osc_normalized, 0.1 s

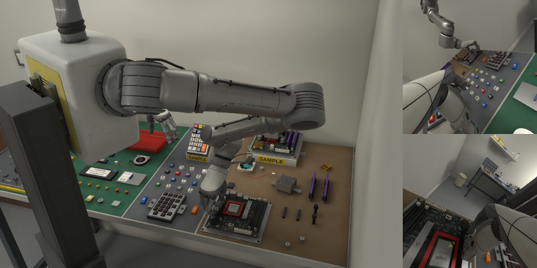R 307 -194 35, -2 1 -100, -97 -23 1, 6, tips 17 35 122, 18 67 124, 7 46 80, -11 43 71. L 378 193 133, 0 0 -100, -14 99 0, 104, tips 9 10 133, 25 -112 135, 7 -113 135, -11 -113 131. Base. Camera -307 -903 880, 54 67 -51, 75 -66 -7

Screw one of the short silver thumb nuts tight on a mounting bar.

[-0.003, -0.004, 0.001, -0.005, -0.002, 0.349, 0.89, 0.000, 0.000, 0.000, 0.000, 0.000, 0.000, 0.000, 0.000, 0.000, 0.000, 0.000, 0.000, 0.000, 0.000, 0.000, 0.000, 0.000, 0.000, -1.00, 0.000, 0.000, 0.000, 0.000, 0.000, 0.000, 0.000, 0.000, 0.000, 0.000, 0.000, 0.000, 0.000, 0.000, 0.000]
